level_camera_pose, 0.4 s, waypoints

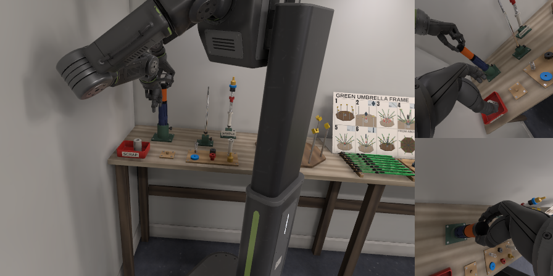R -187 280 1250, -16 98 -15, 69 21 69, 27, tips 9 19 104, 21 58 105, 5 60 105, -9 35 47, -18 35 43. L -179 314 1019, 0 100 0, -5 0 -100, 60, tips 13 -3 104, 20 -75 105, 6 -75 105, -9 -33 56, -18 -33 50. Base. Camera 545, 2 39 92, 100 -6 0
R453570563484598485569521569027t500500500i500500500m500500500r500500500l500500500 L455578505500600500495500400060t500500500i500500500m500500500r500500500l500500500 B500500500

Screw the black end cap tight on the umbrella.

R454570562482598487579522557013t507518495i499492498m500491498r501499501l501499501 L455578505499600500493500400060 B501500500
